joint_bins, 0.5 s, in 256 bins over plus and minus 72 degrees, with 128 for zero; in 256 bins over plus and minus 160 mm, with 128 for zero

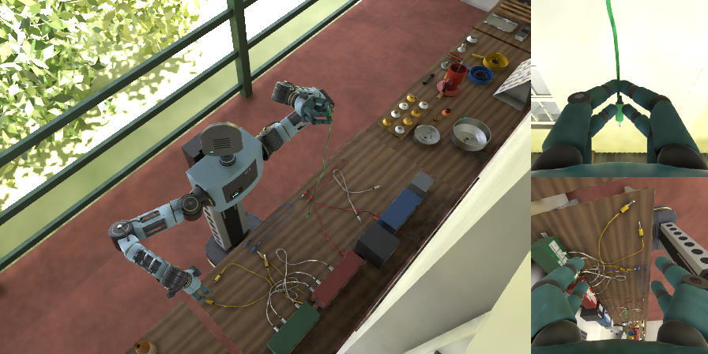R joints 76 113 -59 121 119 -96 -156, 298 -412 1136, 5 27 -96, -98 18 0, 88, tips 19 -52 131, 19 52 131, -19 52 132, -19 -52 132. L joints 132 68 -47 127 68 -92 -39, 336 258 1584, 99 0 15, 0 100 1, 0, tips 18 5 131, 19 -5 132, -19 -10 131, -19 11 131. Torso joints 758. Base. Camera 824 -490 2594, -40 35 -85, 72 70 -5

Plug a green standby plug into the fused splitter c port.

128 128 128 128 128 128 129 201 128 128 128 128 128 128 128 128 128 128 128 128 128 129 128 128 128 128 128 0 128 128 128 128 128 128 128 128 128 128 128 128 128 120 99 128
